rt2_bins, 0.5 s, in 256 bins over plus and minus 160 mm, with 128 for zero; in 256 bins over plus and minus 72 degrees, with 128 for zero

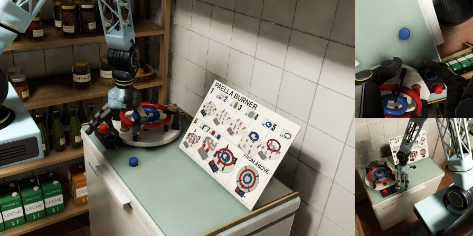R 507 115 978, 1 0 -100, -86 50 -1, 47, tips 0 -37 176, 30 125 157, 0 34 178, -30 124 157. Base. Camera 19 -906 1623, 51 73 -46, 83 -55 5

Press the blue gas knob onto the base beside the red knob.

0 131 93 95 128 128 128 175 128 128 128 128 128 128 128 128 128 128 128 128 128 128 128
